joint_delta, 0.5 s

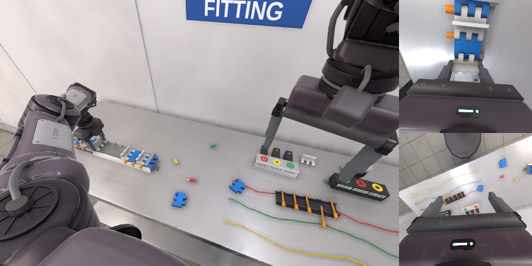R joints 146 11 -102 98 -84 54 173, 373 9 444, 0 0 -100, 0 100 0, 110. L joints 80 71 -127 25 -62 39 -19, 309 769 63, 0 0 -100, 96 26 0, 56. Torso joints 854. Base. Camera 123 51 670, 60 41 -69, 57 -82 0

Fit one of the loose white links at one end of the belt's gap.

L475494506497522510516491 B500500500
